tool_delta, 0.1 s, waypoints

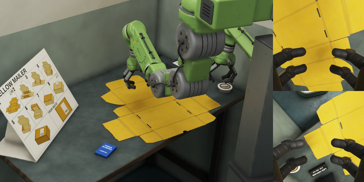R 389 929 1705, -14 99 -3, -98 -14 -17, 46, tips 18 -31 130, 18 31 131, -18 31 131, -18 -31 131. L 49 931 1647, 14 99 2, -98 14 -17, 46, tips 18 31 131, 18 -30 131, -18 -30 131, -18 30 131. Base. Camera 1876, 2 50 86, 100 -3 0

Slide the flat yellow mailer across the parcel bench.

R503497498499500500499t500500501i500500500m500500500r500500500 L503496499499500500501t500500501i500500500m500500500r500500500 B480471547
